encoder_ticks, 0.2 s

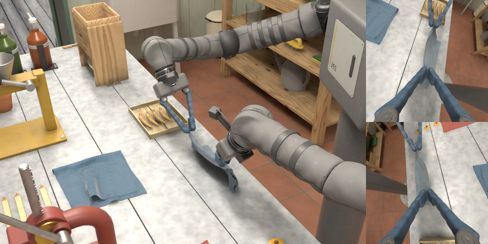R joints 65 23 -56 78 -123 119 -97, 537 -32 962, -31 51 -80, 93 34 -15, 1. L joints 77 62 -84 123 -104 63 -22, 462 130 962, 15 -58 -80, -89 -43 14, 1. Camera 640 1046 1701, -7 -83 -55, -99 10 -3
2784,2310,1415,2935,647,3399,946,1,2920,2750,1098,3446,862,2765,1802,1

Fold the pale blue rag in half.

2805,2242,1386,2781,639,3363,877,0,2901,2730,1076,3344,902,2737,1711,0
